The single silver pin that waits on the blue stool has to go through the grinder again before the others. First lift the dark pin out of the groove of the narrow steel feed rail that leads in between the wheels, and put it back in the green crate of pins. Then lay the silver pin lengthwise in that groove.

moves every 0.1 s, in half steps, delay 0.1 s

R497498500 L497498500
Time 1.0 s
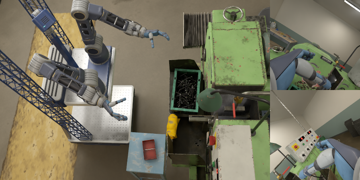C565 R429844379600500503503500400081t513490603i518589604m503590605r489590602e315825444 L479861484544508411411511457080t513510603i518411604m503411605r489410602e372813520

Rm500499500
Ri498500500m500484499r500491501
Ri496500500m500463488r500464495
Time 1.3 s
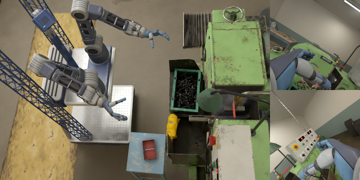C565 R429844379600500503503500400081t513490603i518589604m503589605r489590602e315825444 L479861484544508411411511457080t513510603i518411604m503411605r489410602e372813520

Ri496500500m501453468r502446473
Ri497500500m502465463r502457456
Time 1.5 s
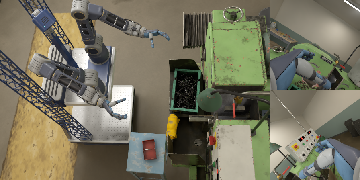C565 R429844379600500503503500400073t513490603i515589604m503562599r489565601e315825444 L479861484544508411411511457080t513510603i518411604m503411605r489410602e372813520

Rr502480461
Rr501497479
